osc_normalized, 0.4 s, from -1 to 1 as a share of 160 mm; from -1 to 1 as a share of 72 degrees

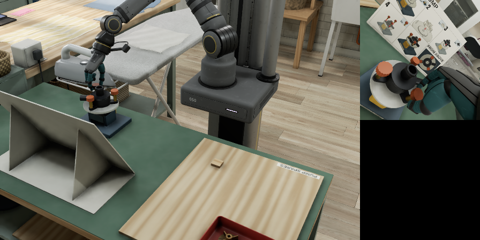R 386 -318 131, -2 -1 -100, 99 -15 -2, 18, tips 13 18 104, 13 60 106, 5 37 62. Base. Camera 1377 570 811, -74 -41 -53, -49 87 1

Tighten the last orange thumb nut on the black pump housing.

[0.000, -0.001, 0.000, 0.003, -0.005, 0.610, 0.56, 0.000, 0.000, 0.000, 0.000, 0.000, 0.000, 0.000, 0.000, 0.000, 0.000, 0.000, 0.000]
